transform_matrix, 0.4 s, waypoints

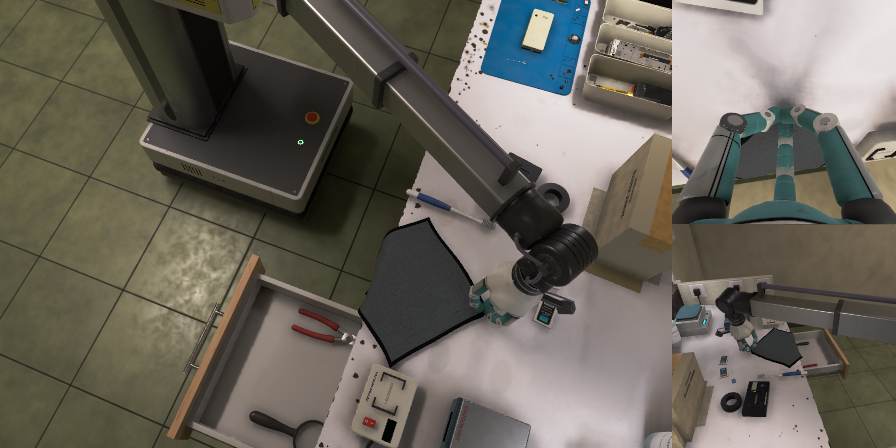R 805 -524 281, -17 -15 -98, -47 -86 21, 0, tips 0 -10 146, 5 -2 142, -6 6 147. Camera 637 -836 1242, -14 35 -93, 93 36 0
matrix: 0.865 -0.474 -0.165 0.805 -0.497 -0.856 -0.145 -0.524 -0.072 0.208 -0.976 0.281; gripper: 0.000; thumb: 0.000 -0.010 0.146; index: 0.005 -0.002 0.142; middle: -0.006 0.006 0.147

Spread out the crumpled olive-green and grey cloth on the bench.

matrix: 0.865 -0.474 -0.165 0.805 -0.497 -0.856 -0.146 -0.524 -0.072 0.208 -0.976 0.281; gripper: 0.030; thumb: 0.000 0.013 0.130; index: -0.022 -0.013 0.119; middle: 0.026 -0.015 0.117
